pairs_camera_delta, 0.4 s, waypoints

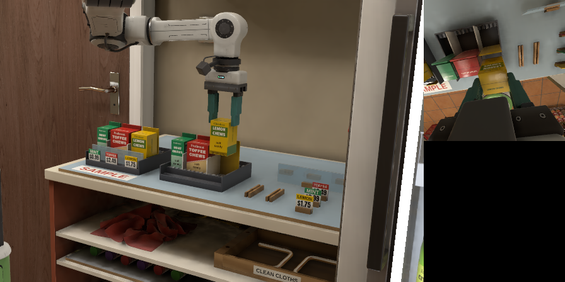R 30 -54 1412, -4 98 22, 87 14 -47, 51. Base. Camera 436, 4 -97 -22

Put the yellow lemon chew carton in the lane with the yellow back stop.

position x=+1 y=+11 z=+6 rotation rx=-0.4 ry=-0.1 rz=+0.2 grip=-2 | base forward=+0 left=+0 turn_left=+0.0
